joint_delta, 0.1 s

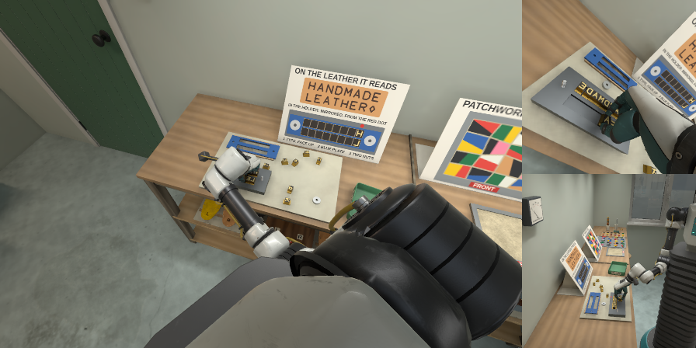R joints 9 -2 88 -30 -77 57, 457 -295 51, -3 4 -100, 57 -82 -5, 5, tips 15 32 124, 16 59 124, 7 45 62, -10 43 56, -22 42 51. Torso joints 447. Base. Head -38 55. Camera 48 -48 739, 45 -36 -82, -62 -78 0

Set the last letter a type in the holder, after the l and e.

R484490497463534517495t502517494i503484493m500500500r500500500l500500500 B500500500
